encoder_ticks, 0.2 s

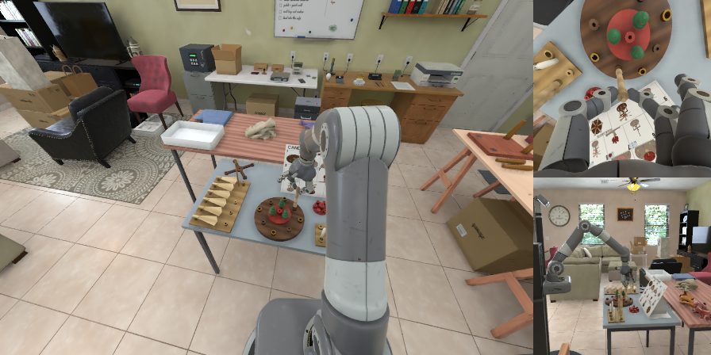R joints -6 31 -7 99 -5 55 -64, 636 20 193, 6 6 -100, 73 68 9, 12, tips 0 -18 175, 30 95 176, 0 17 177, -30 103 173. Torso joints 750. Base. Head 1 44. Camera 22 158 862, 71 1 -70, 2 -100 0
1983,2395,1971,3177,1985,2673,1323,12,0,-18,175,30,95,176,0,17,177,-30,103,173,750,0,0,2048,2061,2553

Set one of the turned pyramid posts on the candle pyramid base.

1973,2403,1958,3180,2000,2661,1317,0,0,4,164,30,95,177,0,-20,157,-30,108,170,750,0,0,2048,2061,2553
